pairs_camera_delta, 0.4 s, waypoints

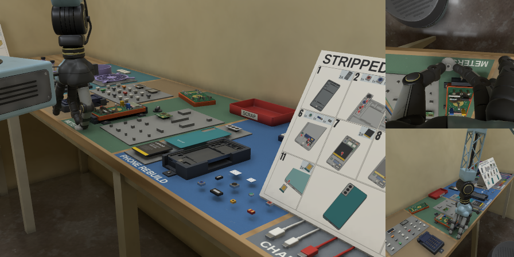R -320 -27 1244, 2 95 31, -60 -24 77, 16, tips 0 -21 176, 30 113 166, 0 18 178, -30 112 167. Camera 390, -2 -95 -32

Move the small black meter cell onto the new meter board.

position x=+1 y=-45 z=-14 grip=+9 thumb thumb_x=+0 thumb_y=-3 thumb_z=+0 index index_x=+0 index_y=+11 index_z=-9 middle middle_x=+0 middle_y=+6 middle_z=+0 ring ring_x=+0 ring_y=+12 ring_z=-10
